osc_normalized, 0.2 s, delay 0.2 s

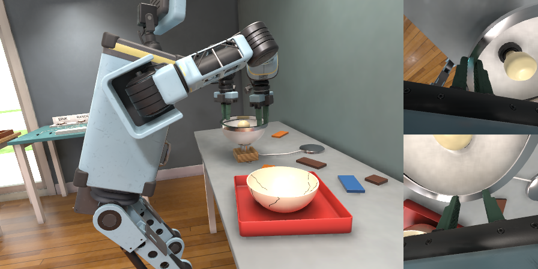R 514 22 186, 1 1 -100, 86 51 1, 40. L 410 193 191, -6 -1 -100, 51 -86 -3, 13. Base. Camera 26 -936 438, 21 94 -26, 96 -25 -10

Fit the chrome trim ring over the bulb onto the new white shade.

[0.000, 0.001, -0.004, 0.000, 0.000, 0.000, 0.27, -0.001, 0.002, -0.029, -0.028, -0.025, 0.000, 0.84, 0.000, 0.000, 0.000]
